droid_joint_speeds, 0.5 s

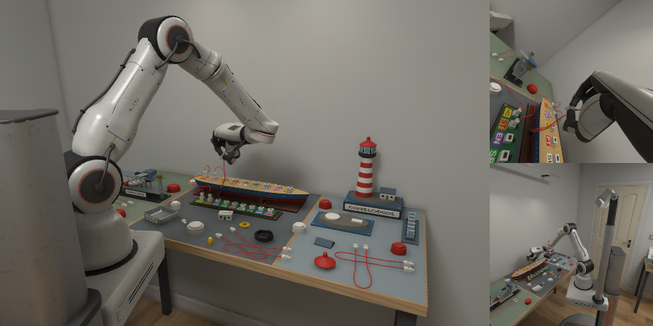R joints 40 32 102 -74 -81 56, 669 -184 178, 54 22 -81, 49 70 52, 0, tips 25 53 153, 26 80 156, 9 64 89, -14 61 79, -32 59 72. Torso joints 554. Base. Camera -574 -410 534, 95 11 -29, 11 -99 -2

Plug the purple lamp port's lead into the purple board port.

[-0.06, -0.19, 0.63, 0.39, 0.34, -1.68, 1.00, 0.000, 0.000, 0.000, 0.000, 0.000, 0.000, 0.000, 0.000, 0.000, 0.000, 0.000, 0.000, 0.000, 0.000, 0.000, 0.000, 0.000, 0.000, 0.000]
